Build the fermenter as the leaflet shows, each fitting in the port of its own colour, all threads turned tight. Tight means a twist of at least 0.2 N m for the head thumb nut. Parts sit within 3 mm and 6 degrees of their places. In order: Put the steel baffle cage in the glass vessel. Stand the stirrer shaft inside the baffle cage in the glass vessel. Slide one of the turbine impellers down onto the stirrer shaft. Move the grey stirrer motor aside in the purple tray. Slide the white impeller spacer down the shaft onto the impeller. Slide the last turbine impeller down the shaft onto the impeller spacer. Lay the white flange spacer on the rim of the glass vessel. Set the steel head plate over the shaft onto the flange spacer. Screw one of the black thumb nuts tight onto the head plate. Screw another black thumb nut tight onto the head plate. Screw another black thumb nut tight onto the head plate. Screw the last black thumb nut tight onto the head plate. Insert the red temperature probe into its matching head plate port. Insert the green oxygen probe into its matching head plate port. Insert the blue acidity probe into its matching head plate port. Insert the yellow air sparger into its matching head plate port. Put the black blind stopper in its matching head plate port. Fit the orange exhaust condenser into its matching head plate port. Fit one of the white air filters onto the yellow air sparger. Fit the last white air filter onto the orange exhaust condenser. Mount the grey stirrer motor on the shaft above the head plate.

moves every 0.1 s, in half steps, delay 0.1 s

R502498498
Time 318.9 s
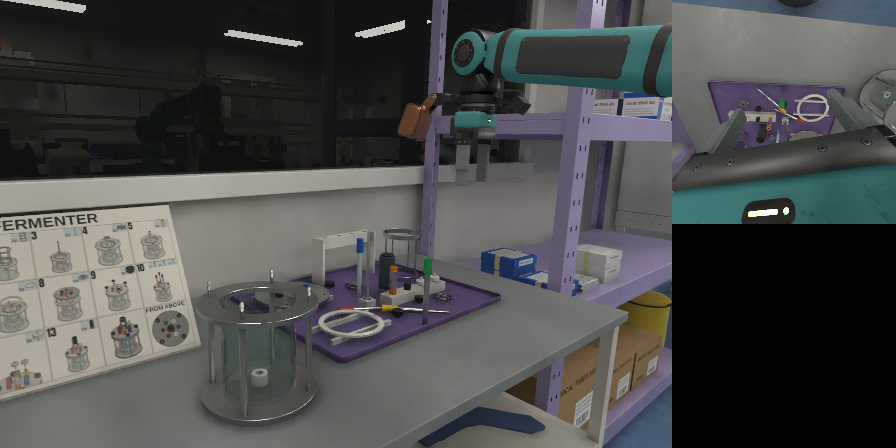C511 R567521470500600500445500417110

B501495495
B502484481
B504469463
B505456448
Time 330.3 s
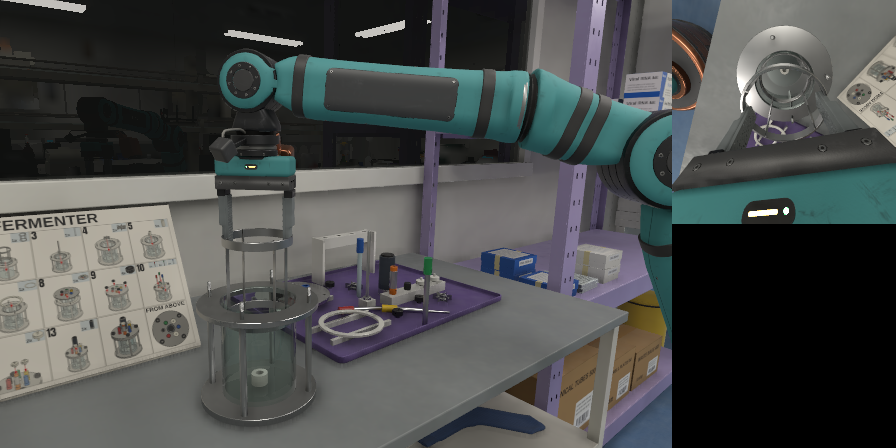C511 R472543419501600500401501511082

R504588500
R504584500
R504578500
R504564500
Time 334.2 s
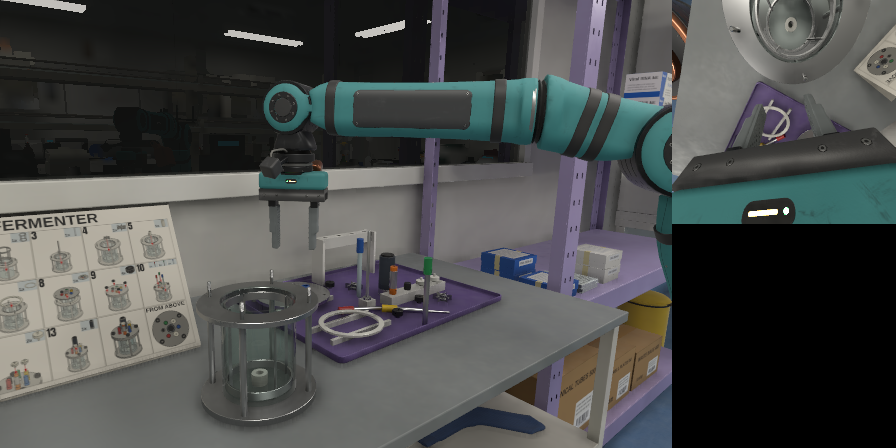C511 R486547445500600500400500510053

R576480642
R576482642502498500494
R576482642
R576482642500498500493
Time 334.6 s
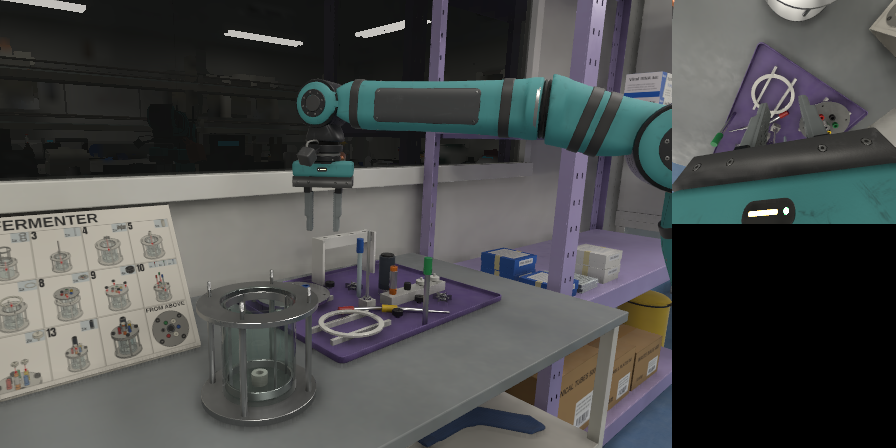C511 R497544468500600500400500509040

R577484644
R577486644502498500495
R576492642
R574496636
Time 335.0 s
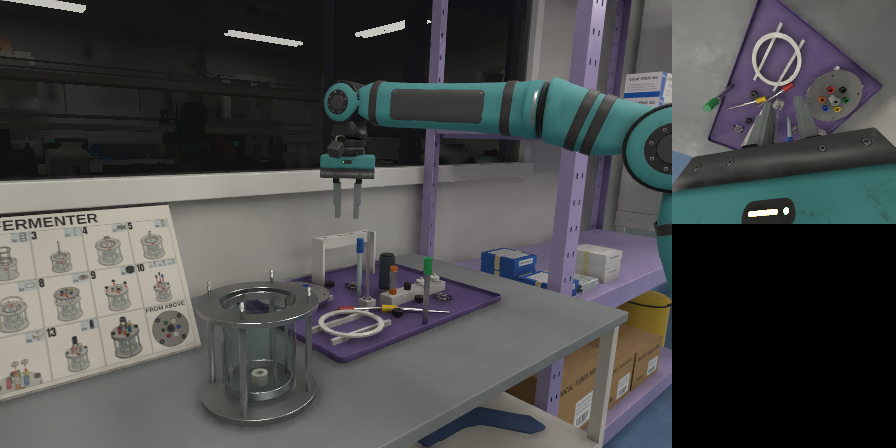C511 R509542491500600499400500508028

R565504622
R556512605
R542520576
R529524550
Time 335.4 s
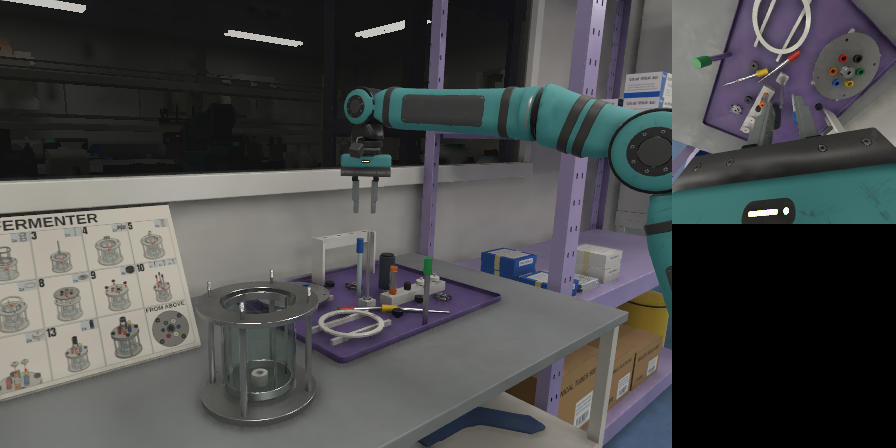C511 R519543511500600500400500508028

R515522525
hold
hold
hold
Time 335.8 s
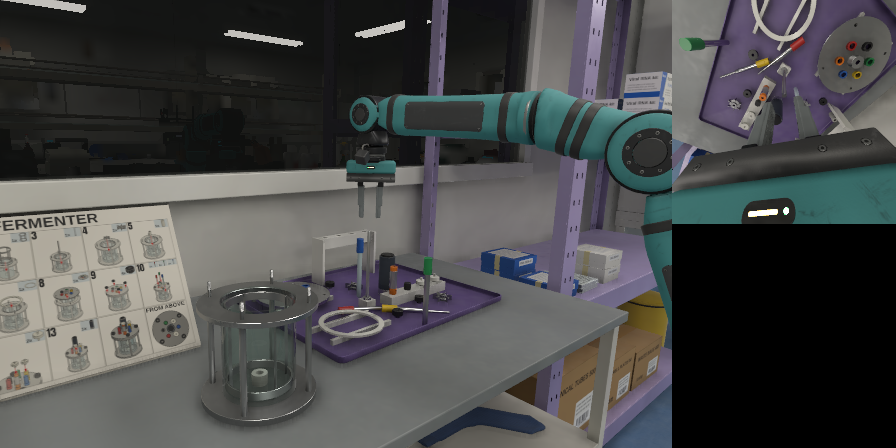C511 R522547516500600500400500508028

R502498500
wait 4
R504498500
hold
hold
R502496500
hold
hold
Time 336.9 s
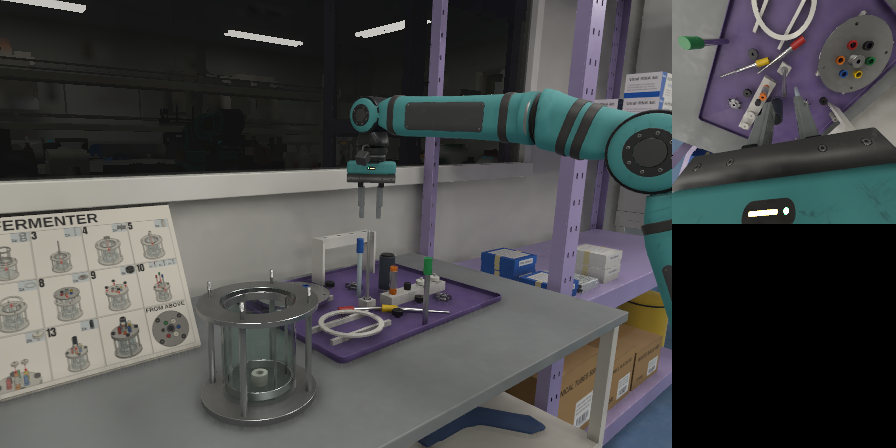C511 R522547516500600500400500508028

R502522500
R502546498
R502570498
R500576498
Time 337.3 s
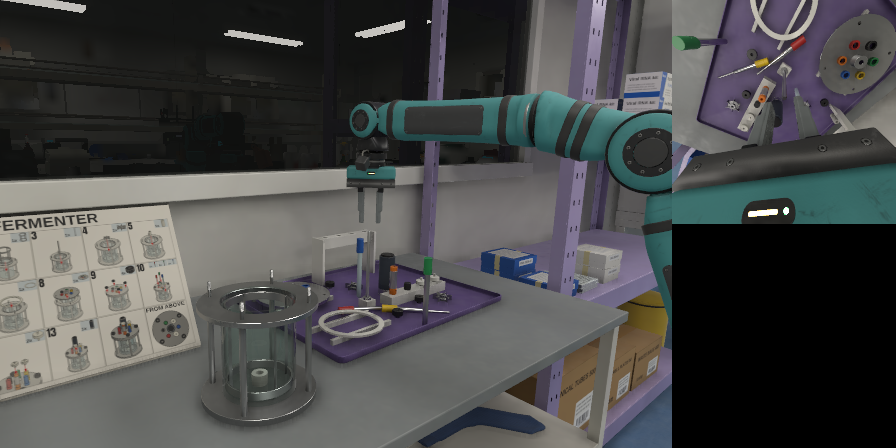C511 R522551516500600500400500508028

R502566500
R502550500
R502528500
R502512498
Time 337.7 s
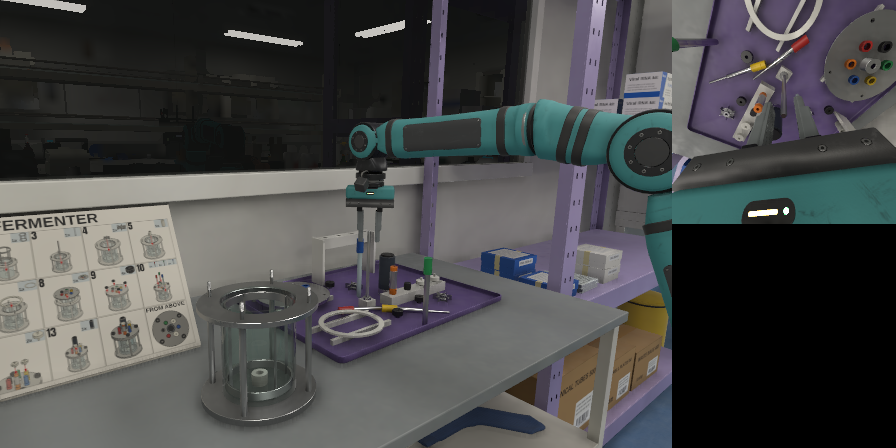C511 R522562516500600500400500508028

hold
hold
hold
R502498500500500500472
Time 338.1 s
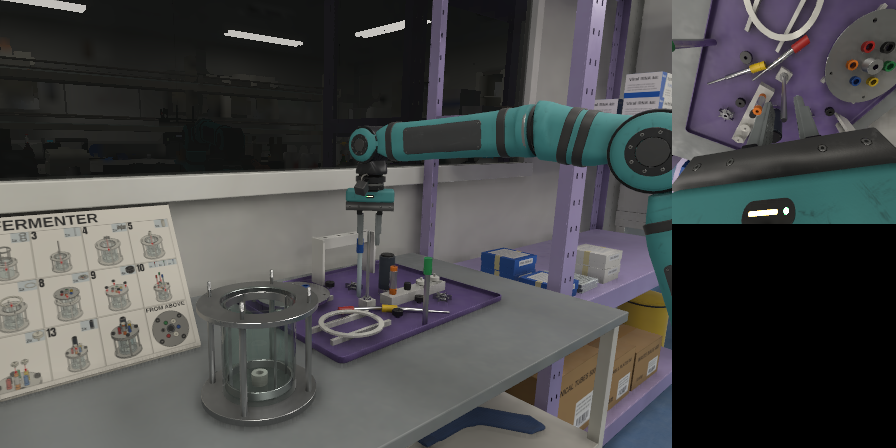C511 R522563516500600500400500508028

hold
hold
hold
R502492498
R502470498
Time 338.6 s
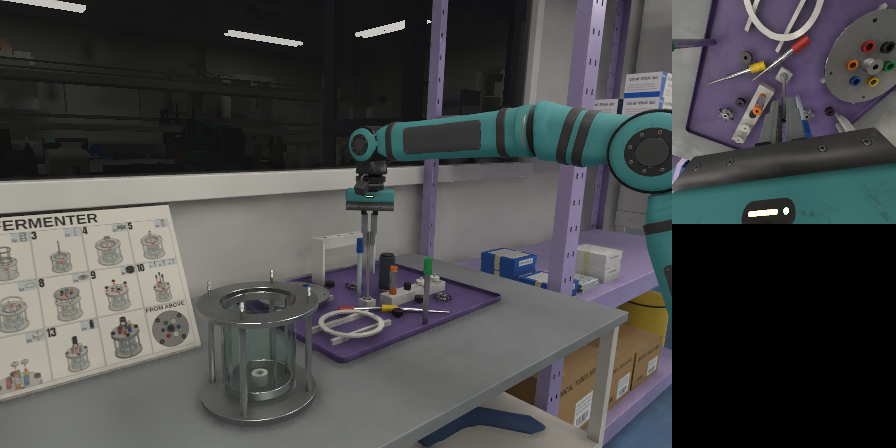C511 R522563516500600500400500508007

R500440492
R488406473
R475384445
R459384414
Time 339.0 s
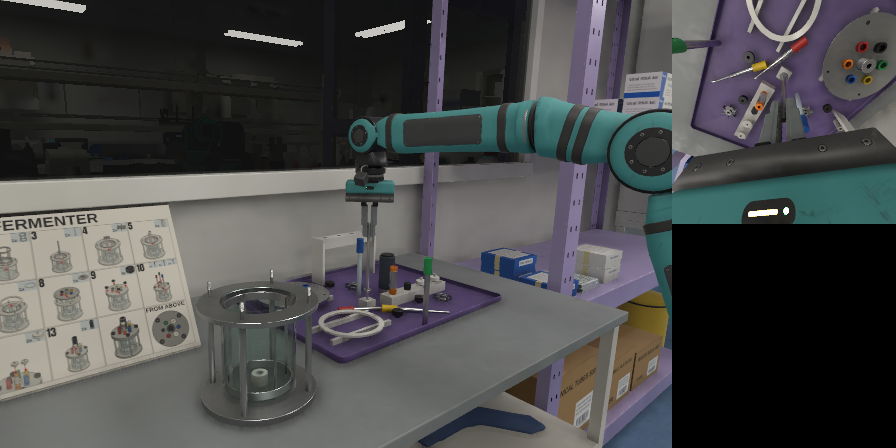C511 R521556515500600500400500508007

R448394391
R438412371
R432426364498502502500
R430436358
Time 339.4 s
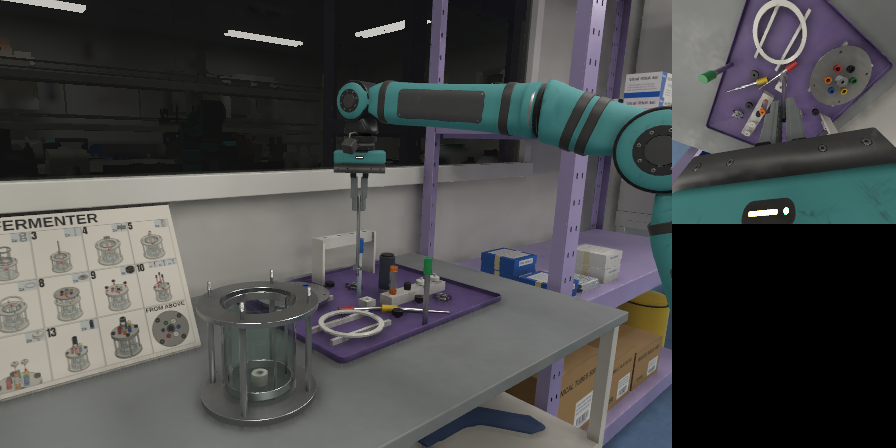C511 R513539499501600501400501508007

R429444356
R429448354498502500500
R427452352
R427454354500502500500
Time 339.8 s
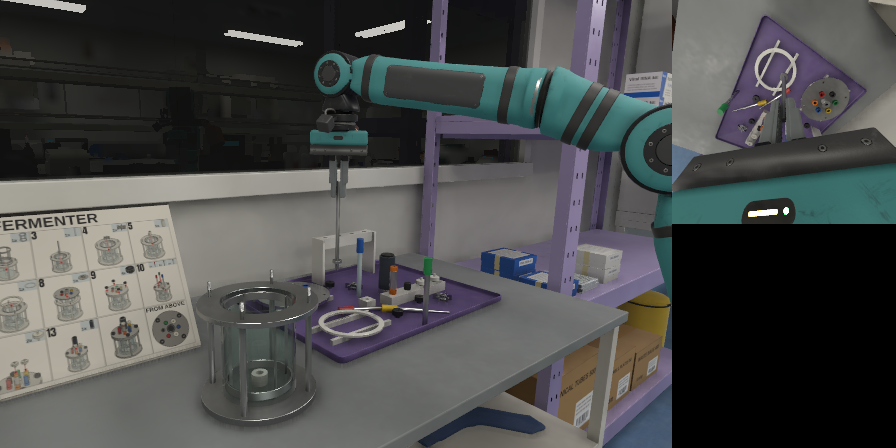C511 R501529476500600501400500509007

R427454354500502500500
R429454352
R427456352498502502500
R427464354
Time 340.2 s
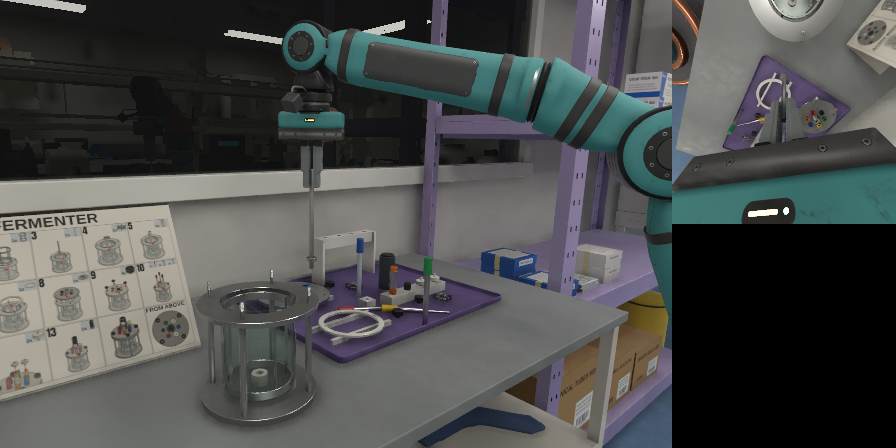C511 R489522453500600501400500510007

R430472358498502500500
R438486371498502500500
R448500391
R465514424
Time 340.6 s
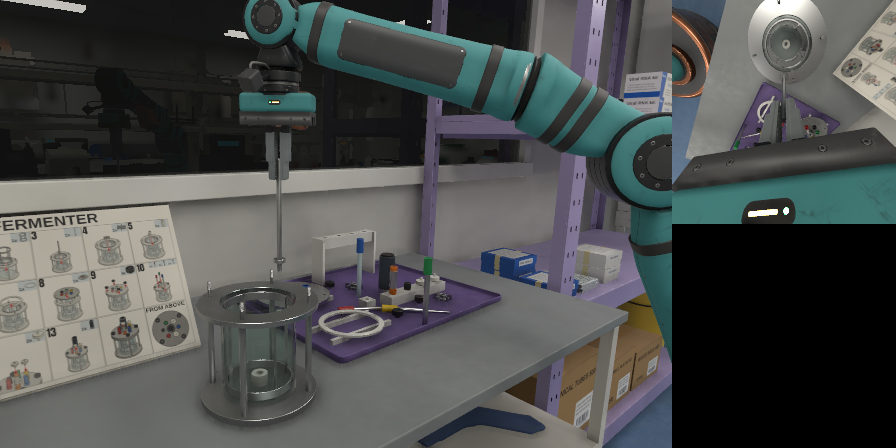C511 R478517430500600501401500511007

R479522453
R491520479
hold
hold
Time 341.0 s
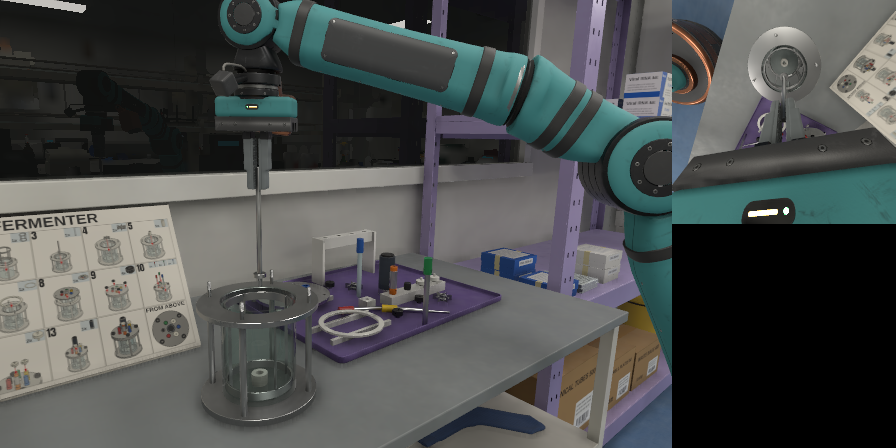C511 R473520420500600500401500511007

hold
hold
R504522498
R504548498
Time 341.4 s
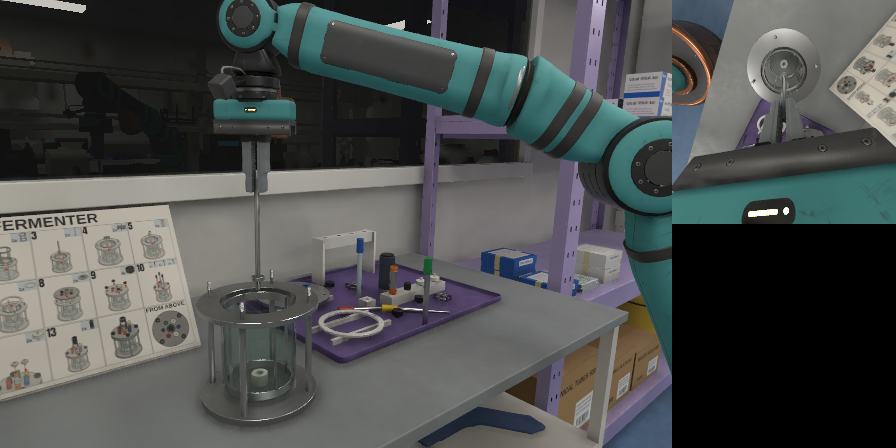C511 R472521419500600500401500511007

R504572498
R504584500
R504592500
R504594500
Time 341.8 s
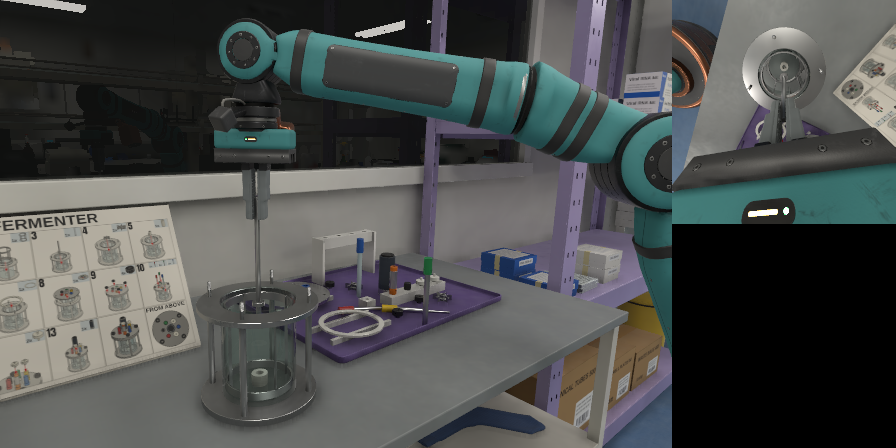C511 R472533419500600500401500511007

R504592500
R504588500
R504570500
R504552500
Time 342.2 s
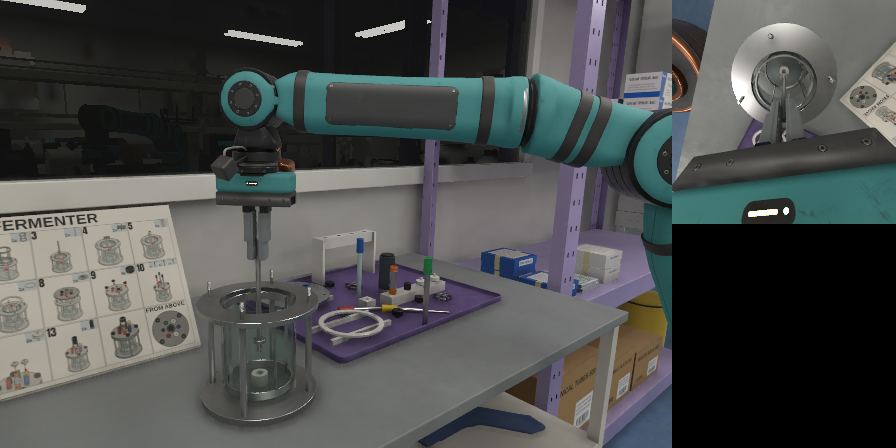C511 R473549419500600500401500511007

R504528500
R502512500
hold
R502498500
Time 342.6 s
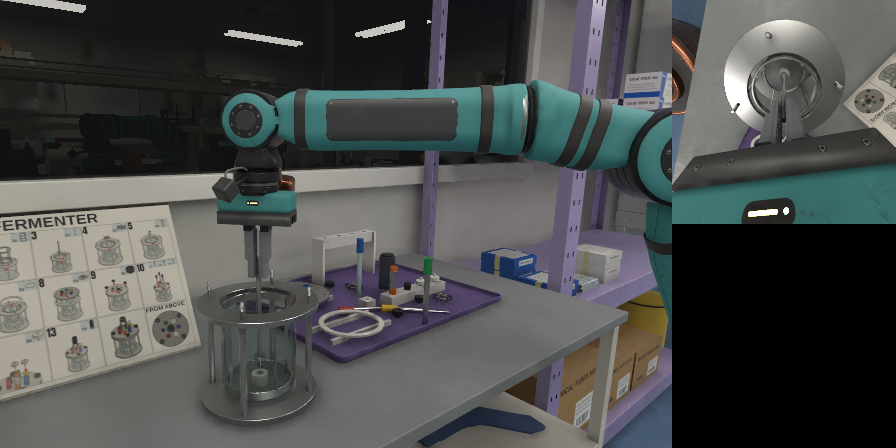C511 R473554419500600500401500511007

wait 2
R504498500
R502502500
R502506500
R502510500
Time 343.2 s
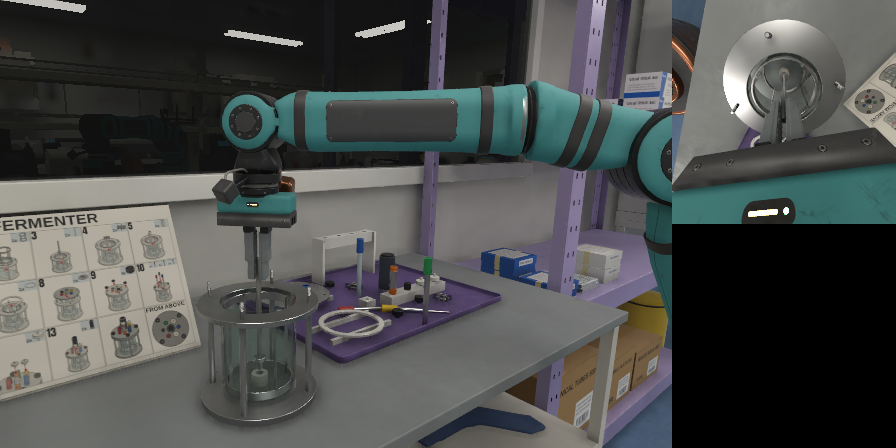C511 R473555419500600500401500511007

R504510500
R504510500
R504510500
R502512500
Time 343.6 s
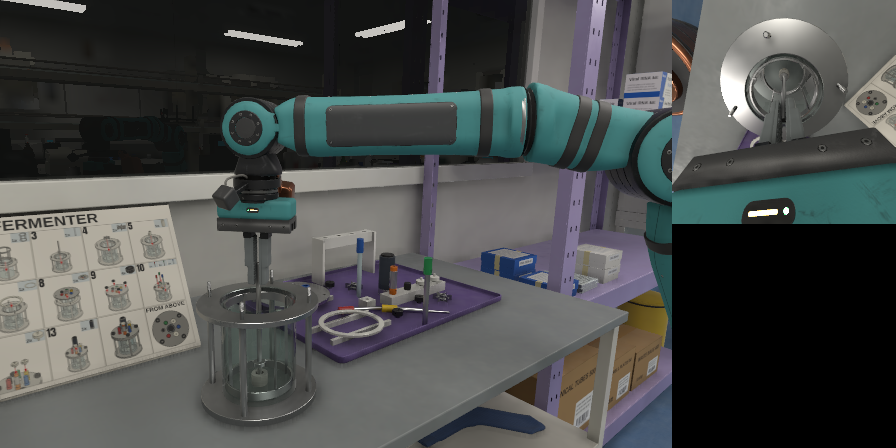C511 R473557419500600500401500511007

R502512500
R502512500
R504508500
hold
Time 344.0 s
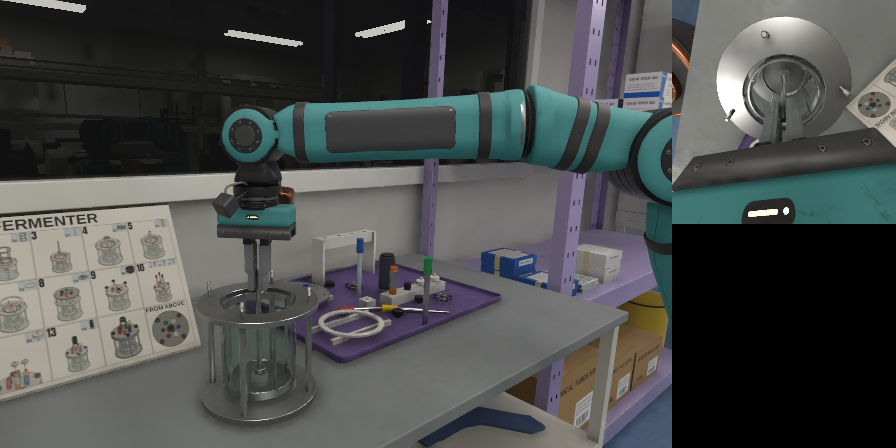C511 R472559419500600500401500511007

hold
hold
R502498500500500500515
hold
hold
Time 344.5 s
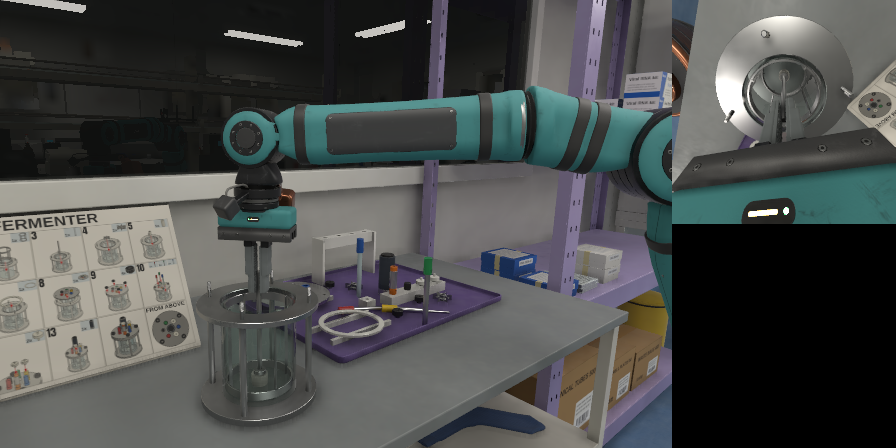C511 R473560419500600500401500511010

hold
R504492500
R504468500
R504440502
R515404515
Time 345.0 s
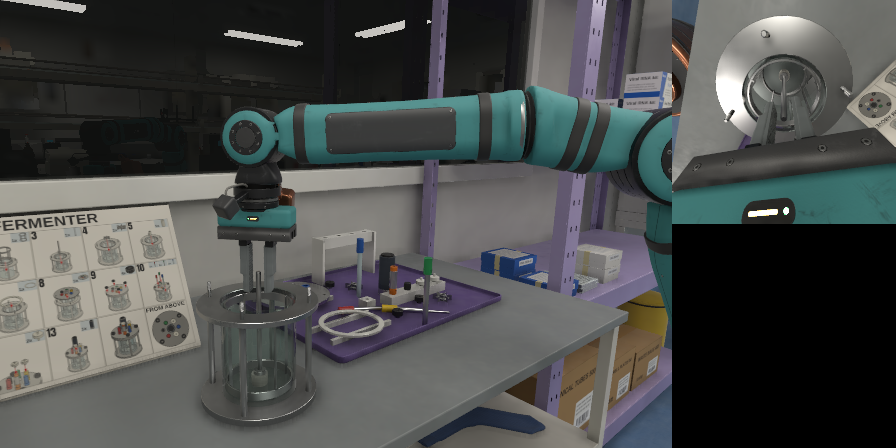C511 R473559419500600500401500511022

R532386532
R560404565500504500500
R585438591500508500500
R603482612500512500500
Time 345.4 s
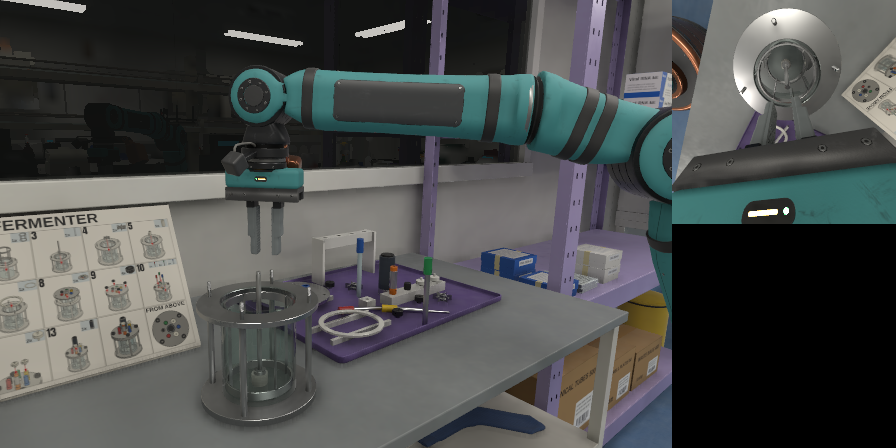C511 R476544424500600500401500512022

R611508620498516500500
R613528620498518500500
R611540620500520500497
R611546618500522500500
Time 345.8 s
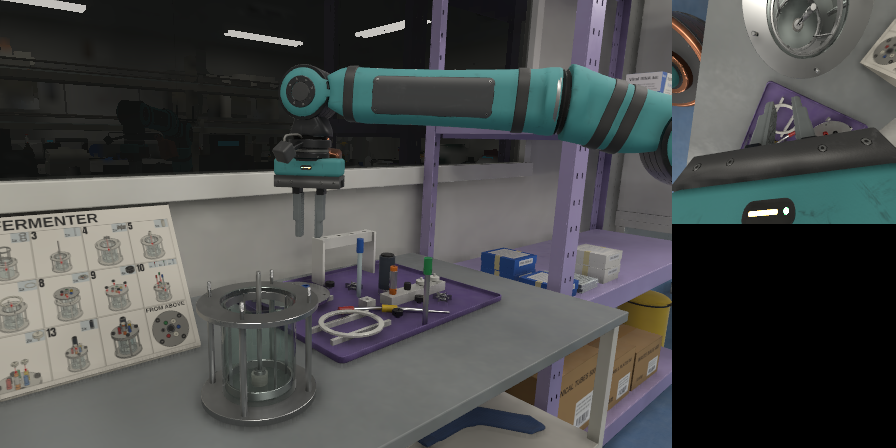C511 R493543443500600499402500520022

R611548620500522500500
R611548620500522500500
R611550620500522500500
R611550620500522500500
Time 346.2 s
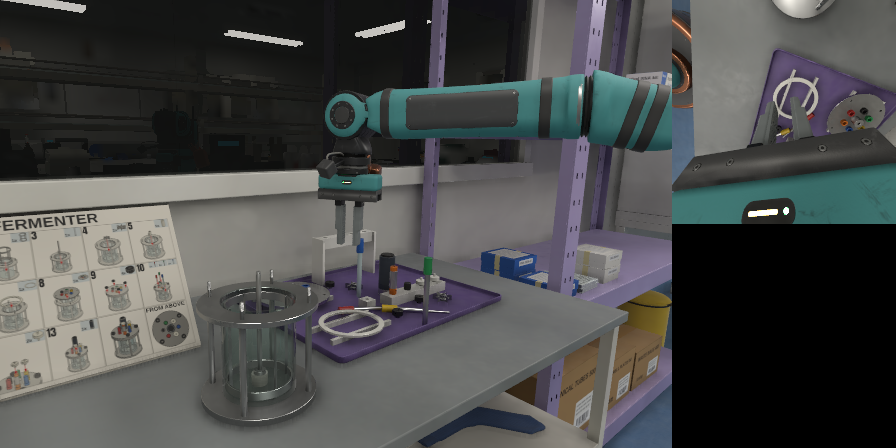C511 R510551462499600498405500531019

R609550620500520500500
R609550620500520500497
R609548620500522500500
R611548620500522500500
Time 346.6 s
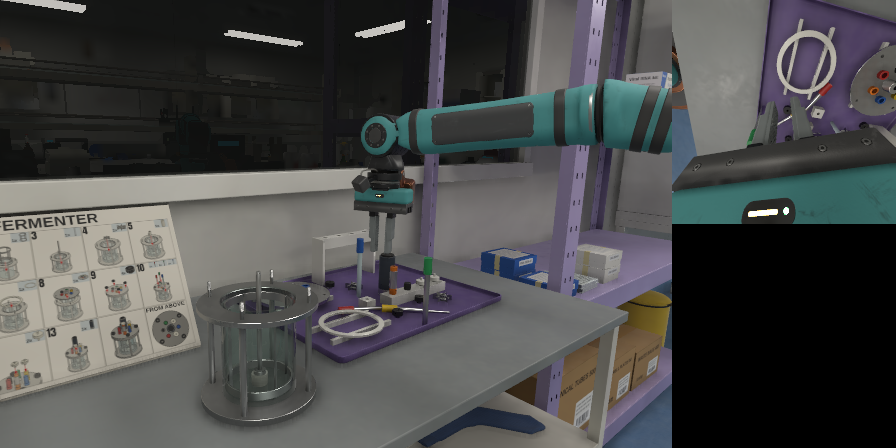C511 R528559481498600497409500542018

R611550620500522500500
R609550620500520500500
R609552620500520500500
R609552620500522500500
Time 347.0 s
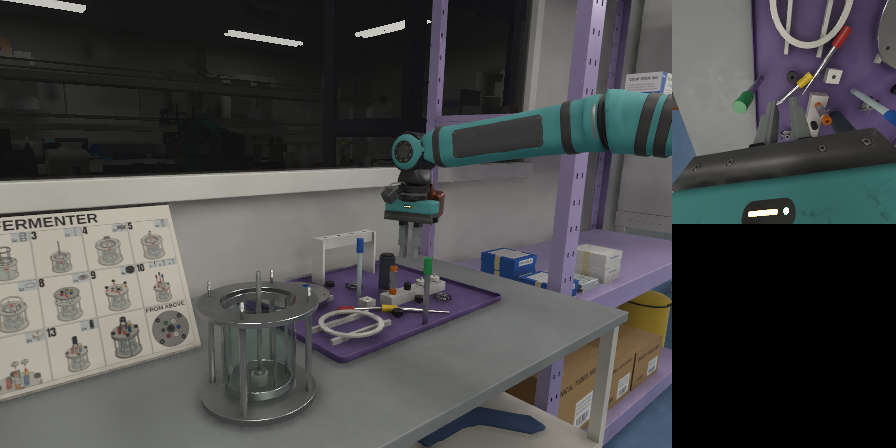C511 R545567501497600496415500553016

R609556620500522500500
R605558616502520500500
R599560610502516500500
R586562595
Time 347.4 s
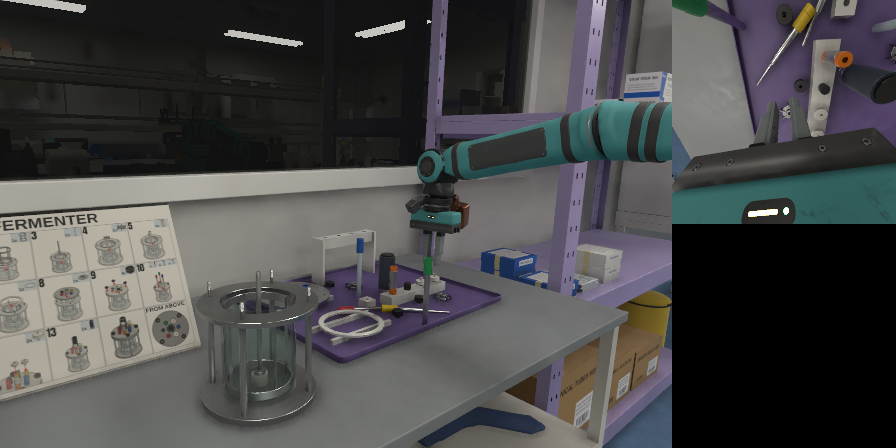C511 R562576520496600496422500563016

R571560578500508498500
R549554553
R530544532
R515528515502500500500
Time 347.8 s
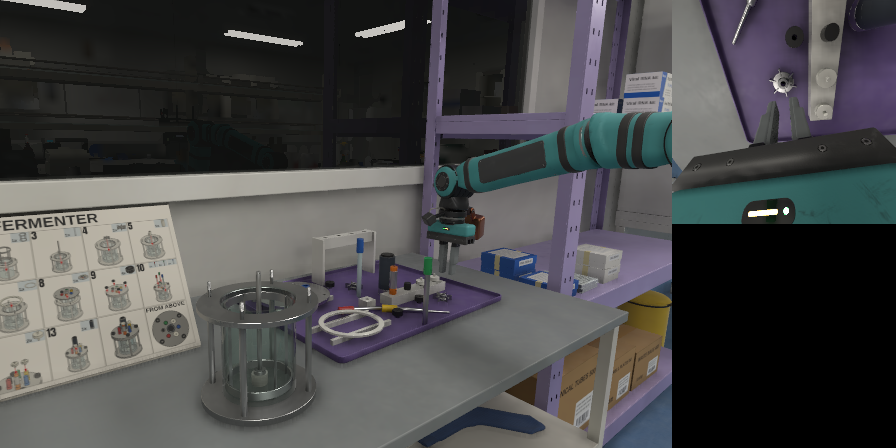C511 R575586534496600495426500567016

hold
hold
hold
hold
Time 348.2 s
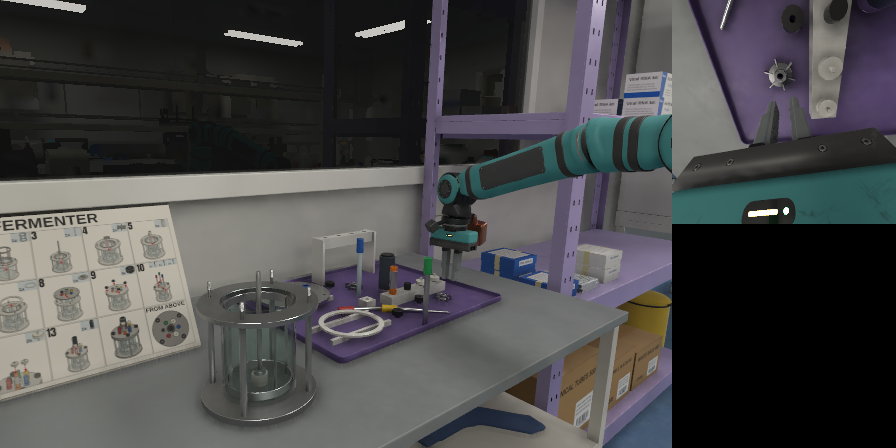C511 R576590536496600496426500567016

hold
hold
R498498496
hold
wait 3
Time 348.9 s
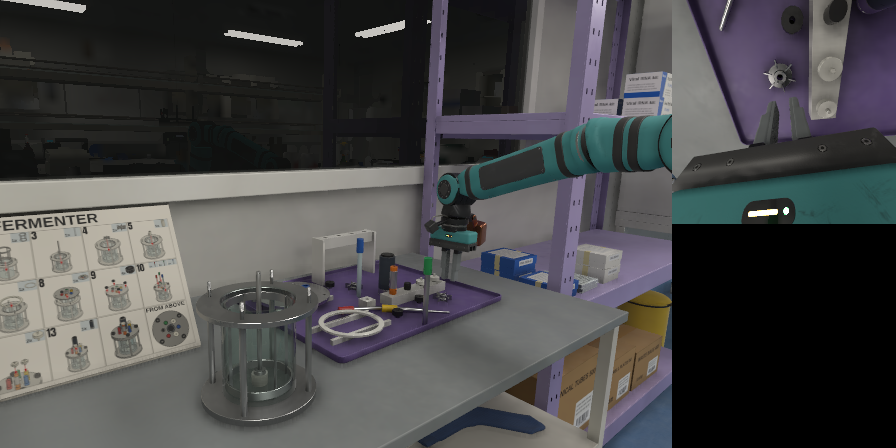C511 R576590536496600496426500567016

R498514498500494500500
R496532500500488500500
R496548500500488500500
R498552500
R500544498
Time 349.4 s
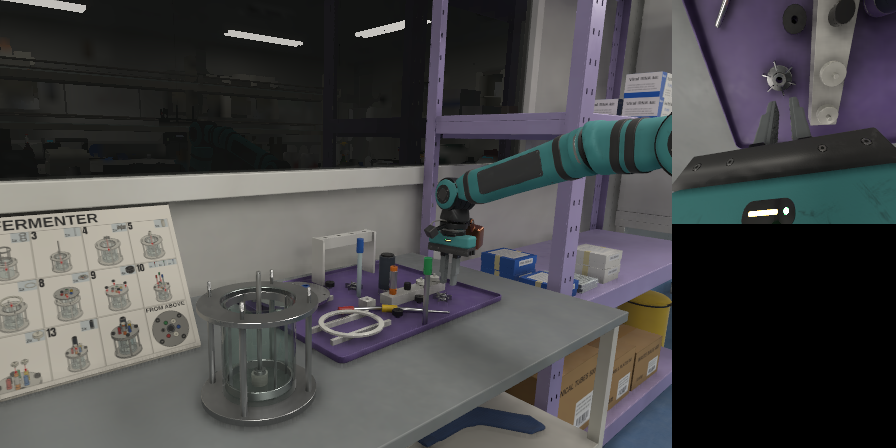C511 R576594536497600496423500563016

R500532498
hold
hold
R500500498
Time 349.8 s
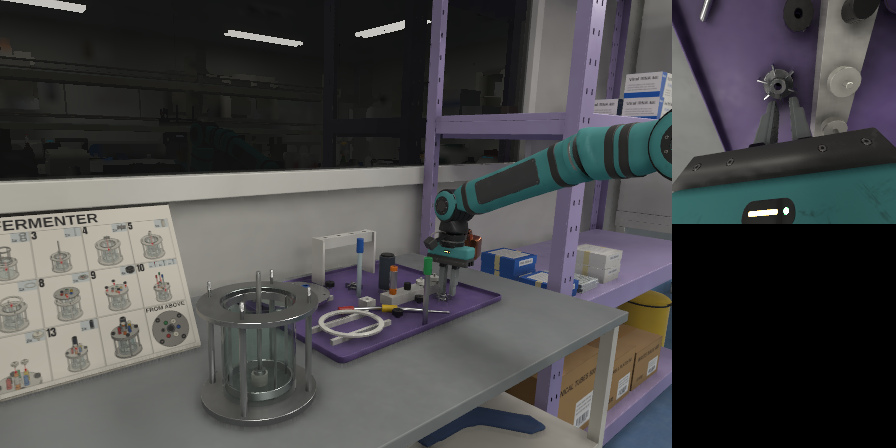C511 R575601536497600496422500562016

hold
hold
R500498498500500500484
hold
hold
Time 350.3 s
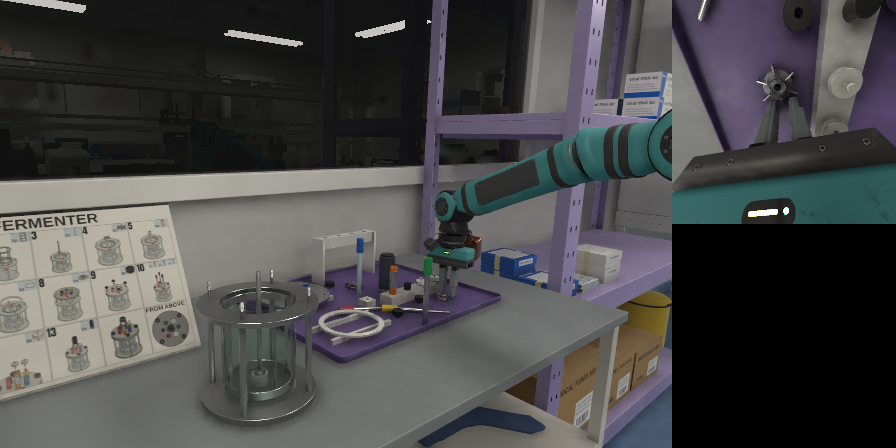C511 R575601536497600496422500562006

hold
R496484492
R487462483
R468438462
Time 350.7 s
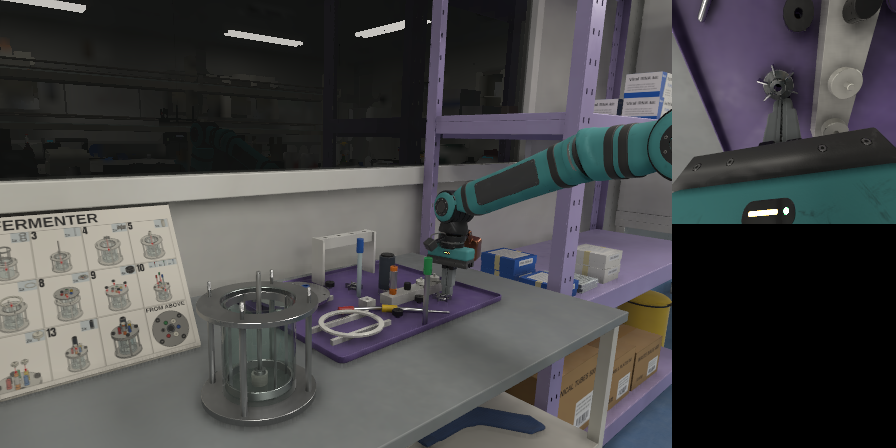C511 R575601536497600496422500562000

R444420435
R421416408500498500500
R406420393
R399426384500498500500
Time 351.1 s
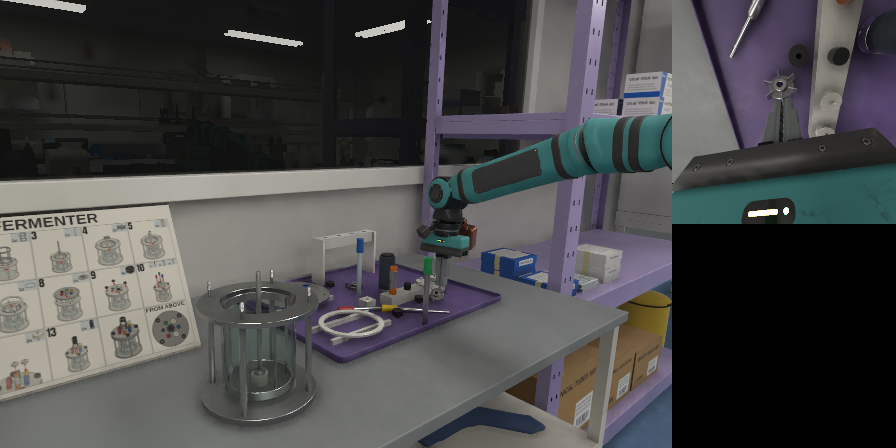C511 R568590528497600496422500562002

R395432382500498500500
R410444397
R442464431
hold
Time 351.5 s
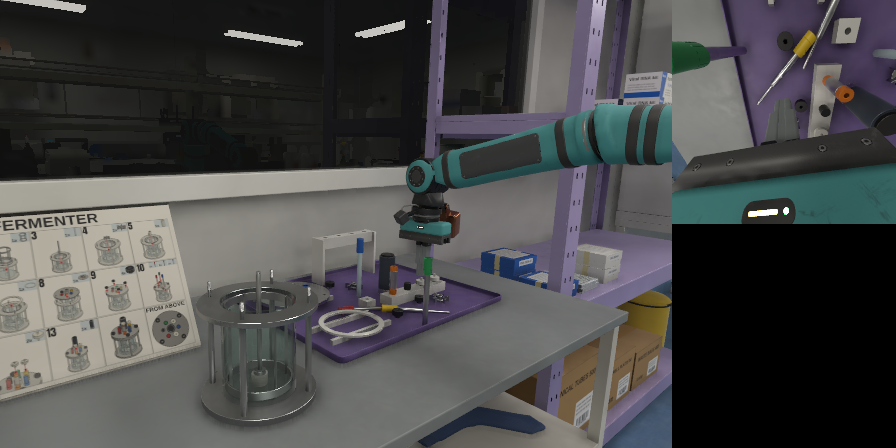C511 R552579510497600497421500561000

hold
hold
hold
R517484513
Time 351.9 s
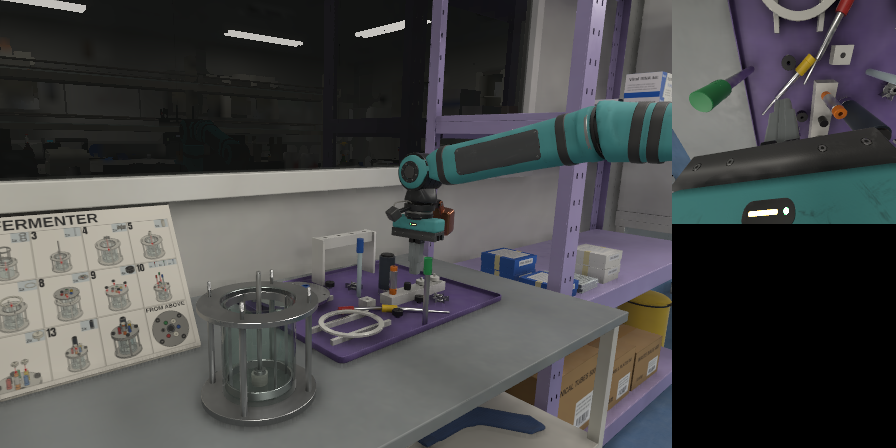C511 R548577505497600496421500561000

R534476532500502500510
R562484564500506500508
R585506589500512500500
R600530606500514500500
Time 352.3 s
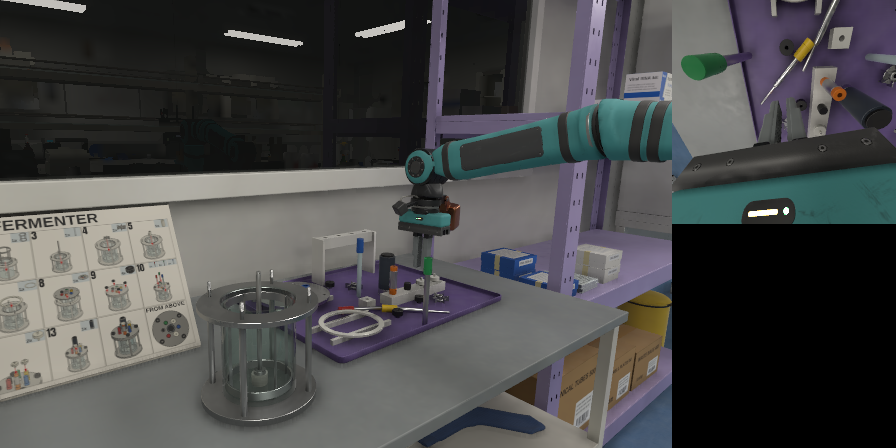C511 R554575512497600496422500563006

R602544606500516500508
R592556593500514500500
R572560574500512500500
R549556549
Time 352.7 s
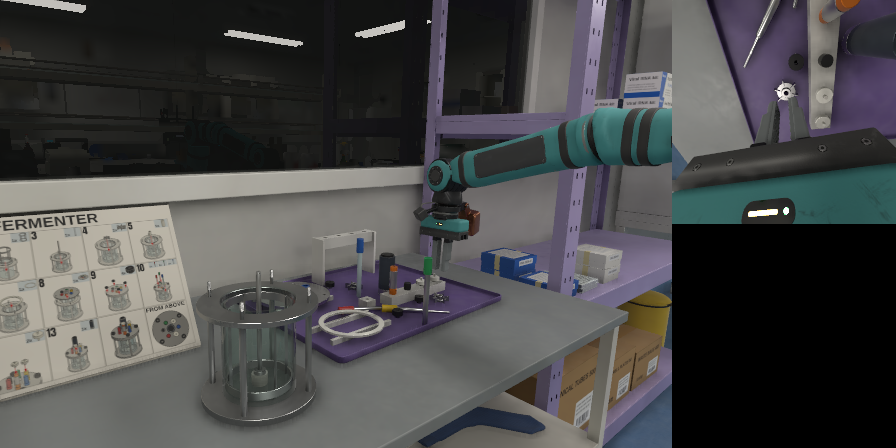C511 R569582528496600496428500569014

R528548526
R513530511
hold
hold
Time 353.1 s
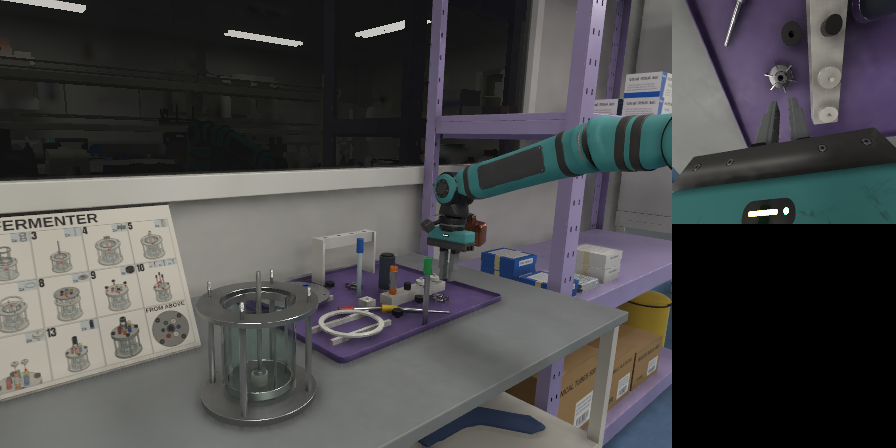C511 R574590533496600496429500571014

hold
hold
R498512500502492500500
R498526502502484500500
R496544502502482500500
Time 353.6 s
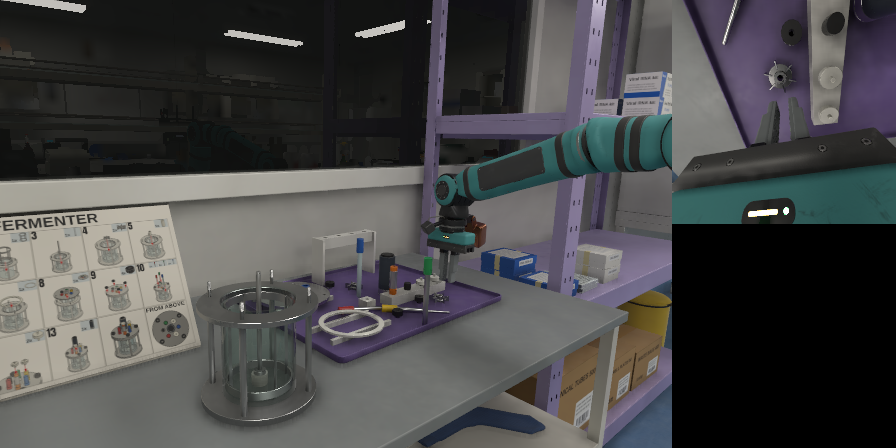C511 R574591534496600496428500569014

R498552502500486500500
R498548500
R500538498
R500522498
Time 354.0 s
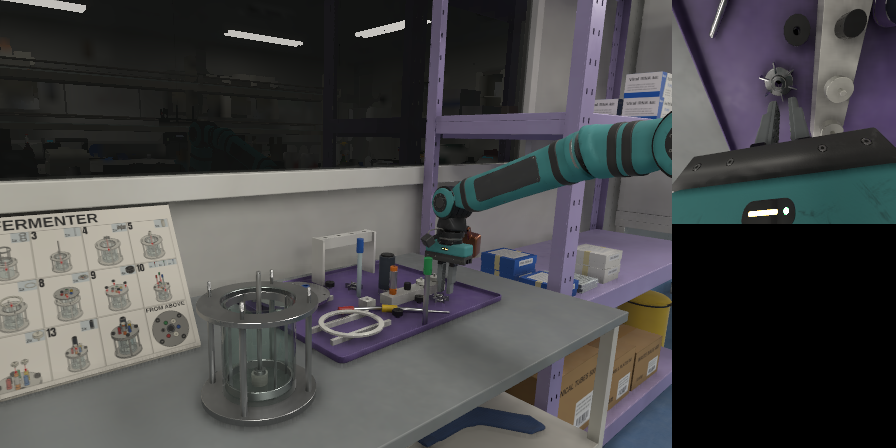C511 R573599534496600496423500564014

hold
hold
hold
hold
R500496498500500500486
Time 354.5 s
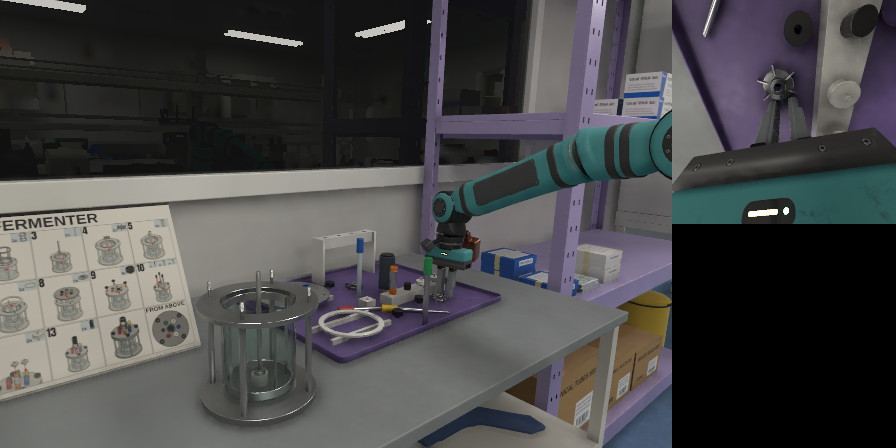C511 R573602534496600496423500564014

hold
hold
hold
R498486494
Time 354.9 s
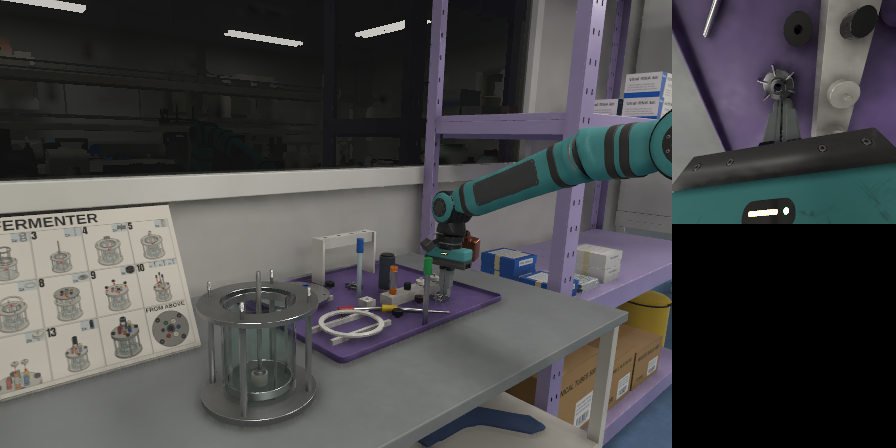C511 R573601534496600496423500564000

R489464485
R470440462
R444422435
R423416412
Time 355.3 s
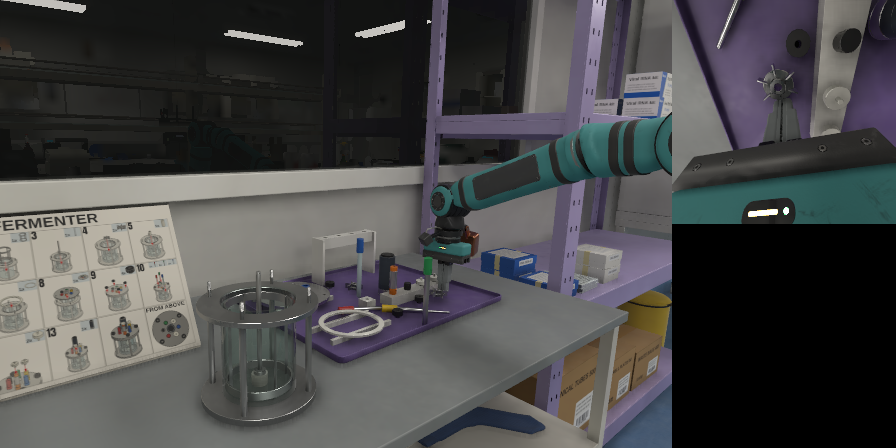C511 R571596531496600496423500564000

R408420395500498500500
R401426388
R397432384500496500500
R395436380
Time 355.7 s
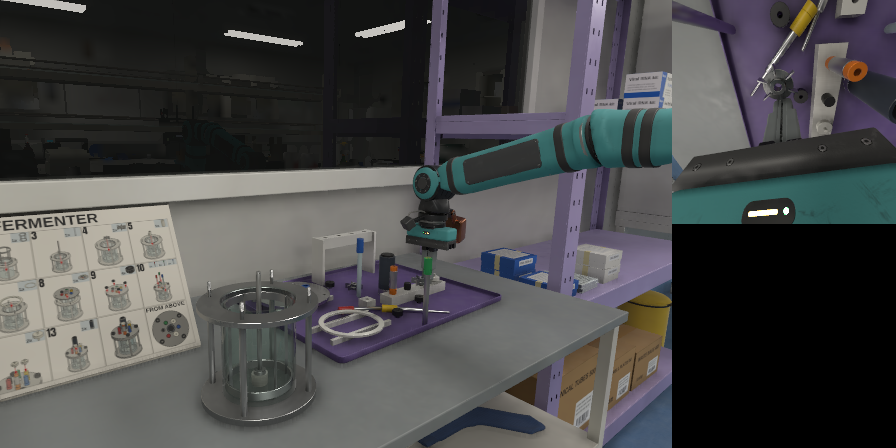C511 R556583515497600497422500563000

R395440380
R395440380498498500500
R395440380498496502500
R395440380
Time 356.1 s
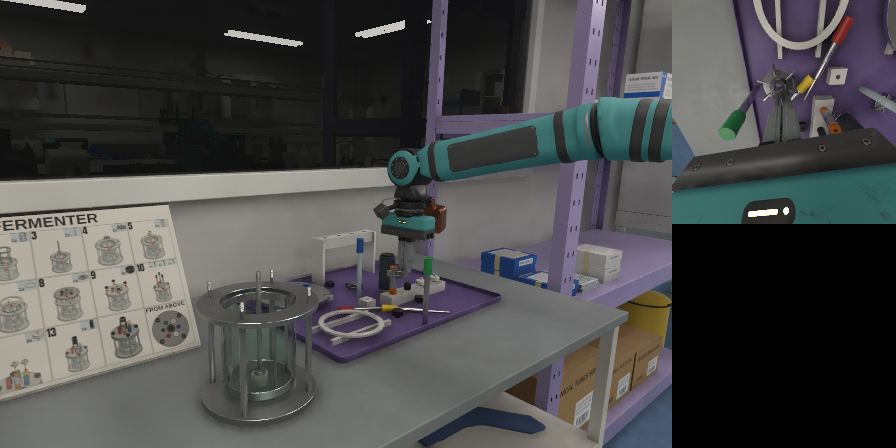C511 R539574496497600497422500562000

R395442380
R395442380498498500500
R395442380
R395442378498496500500
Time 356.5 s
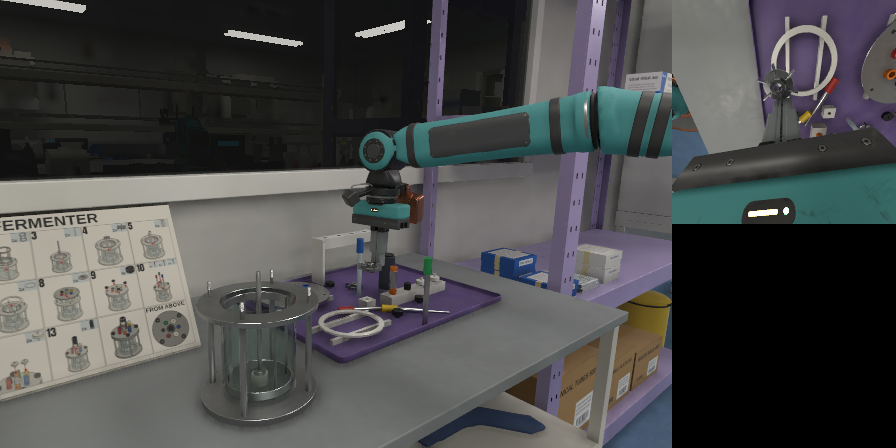C511 R522565477497600497421500561000

R395440380
R395442380498496502500
R393442380
R395446380
